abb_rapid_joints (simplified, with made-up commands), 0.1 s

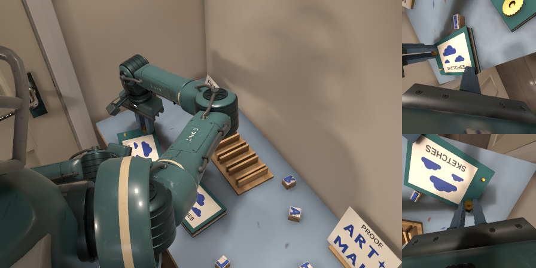R joints 74 29 -91 69 -100 77 -100, 550 -184 38, 0 0 -100, 62 78 0, 18. L joints 46 -3 -83 92 12 -86 -23, 410 -139 38, 55 -16 -82, -76 29 -58, 0. Torso joints 459. Base. Camera -301 -312 978, 65 -2 -76, -7 -100 -4
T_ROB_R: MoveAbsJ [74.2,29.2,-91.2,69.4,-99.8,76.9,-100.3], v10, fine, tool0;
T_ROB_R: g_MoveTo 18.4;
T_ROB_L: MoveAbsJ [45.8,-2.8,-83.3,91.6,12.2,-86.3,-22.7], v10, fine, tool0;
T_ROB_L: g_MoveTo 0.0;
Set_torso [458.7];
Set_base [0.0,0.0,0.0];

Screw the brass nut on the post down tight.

T_ROB_R: MoveAbsJ [74.1,29.1,-91.3,69.3,-99.9,76.7,-69.1], v10, fine, tool0;
T_ROB_R: g_MoveTo 9.4;
T_ROB_L: MoveAbsJ [45.7,-2.8,-83.4,91.2,12.4,-86.1,-22.8], v30, fine, tool0;
Set_base [-0.1,0.0,0.0];
